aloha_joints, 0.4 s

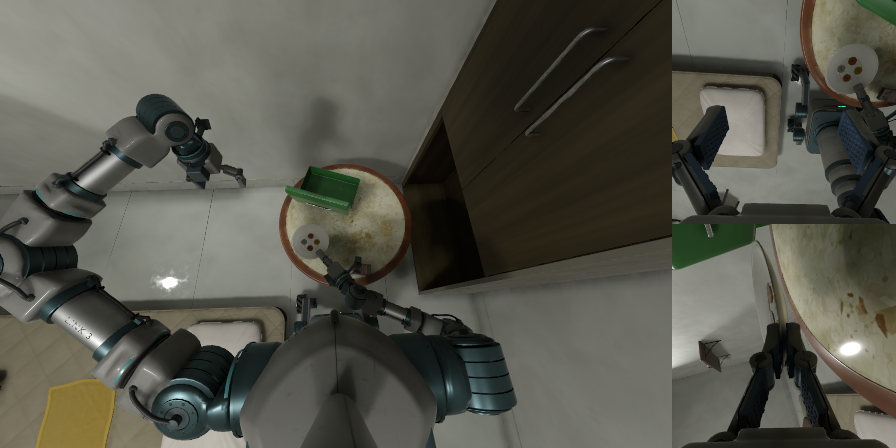R joints 12 26 -63 116 -43 -36 149, 384 46 603, 77 55 -32, -26 -18 -95, 3. L joints 128 54 -100 102 107 -97 48, 508 281 936, 0 0 -100, 0 -100 0, 96. Torso joints 189. Camera 177 -1 1460, 36 -2 -93, -6 -100 0
[2.236, 0.937, -1.751, 1.774, 1.866, -1.699, 0.833, 1.00, 0.205, 0.460, -1.091, 2.023, -0.751, -0.630, 2.600, 0.03, 0.189]

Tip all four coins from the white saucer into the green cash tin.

[2.236, 0.937, -1.751, 1.775, 1.866, -1.699, 0.833, 1.00, 0.202, 0.464, -1.087, 2.050, -0.746, -0.636, 2.588, 0.00, 0.189]
